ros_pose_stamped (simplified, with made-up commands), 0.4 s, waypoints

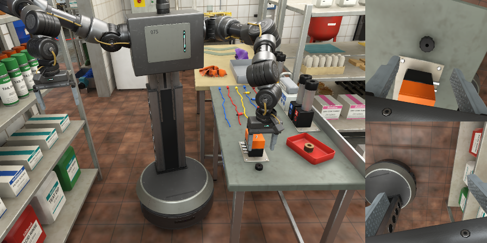R 376 -482 259, 0 0 -100, 0 -100 0, 110. L 659 220 97, -1 -1 -100, -27 -96 1, 71. Base. Camera 1327 -231 660, -84 20 -50, 25 97 -4
right_pose: {position: {x: 0.3761, y: -0.4824, z: 0.2588}, orientation: {x: 1.000, y: 0.000, z: 0.000, w: 0.000}}
right_gripper: {position: 0.1100}
left_pose: {position: {x: 0.6586, y: 0.2205, z: 0.0967}, orientation: {x: 0.991, y: -0.135, z: -0.004, w: 0.003}}
left_gripper: {position: 0.0715}
base: {forward: 0.0000, left: 0.0000, turn_left: 0.000}

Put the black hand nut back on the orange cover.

right_pose: {position: {x: 0.3755, y: -0.4818, z: 0.2593}, orientation: {x: 1.000, y: 0.000, z: 0.000, w: 0.000}}
left_pose: {position: {x: 0.6702, y: 0.2175, z: 0.0550}, orientation: {x: 0.991, y: -0.135, z: -0.001, w: 0.002}}
left_gripper: {position: 0.0457}
base: {forward: -0.0002, left: 0.0000, turn_left: 0.000}
